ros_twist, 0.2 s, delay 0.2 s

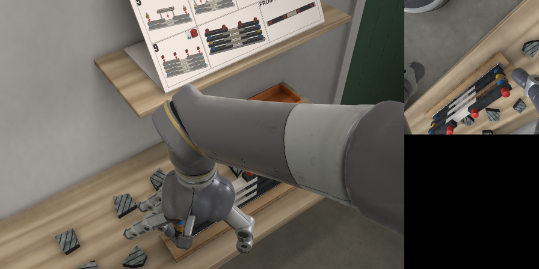R 438 223 206, 0 1 -100, 41 91 1, 114, tips 0 -73 176, 30 124 157, 0 64 178, -30 121 160. Base. Camera 64 249 847, 69 -7 -72, -17 -98 -6

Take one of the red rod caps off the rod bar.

twist: {linear: {x: 0.113, y: 0.035, z: -0.028}, angular: {x: 0.01, y: -0.01, z: -0.64}}
gripper: {position: 0.084}
thumb: {thumb_x: 0.000, thumb_y: 0.024, thumb_z: -0.005}
index: {index_x: 0.000, index_y: 0.000, index_z: 0.000}
middle: {middle_x: 0.000, middle_y: -0.035, middle_z: 0.000}
ring: {ring_x: 0.000, ring_y: 0.000, ring_z: 0.000}
cmd_vel: {linear: {x: 0.000, y: 0.000}, angular: {z: 0.00}}
